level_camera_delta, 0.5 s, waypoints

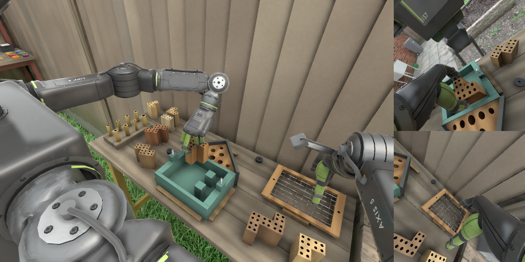R 312 403 312, 0 100 -2, 46 1 89, 96, tips 15 -12 123, 21 106 124, 4 106 125, -13 107 122, -28 104 102. L -8 444 507, -1 100 0, 61 1 79, 53, tips 15 -11 124, 23 -79 125, 6 -80 125, -10 -43 56, -22 -41 51. Base. Camera 593, 1 60 80, 100 -1 0

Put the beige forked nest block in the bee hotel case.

R500500500 L499515498502500500486t502470494i499517497m500513497r500501500l500500500 B500500500
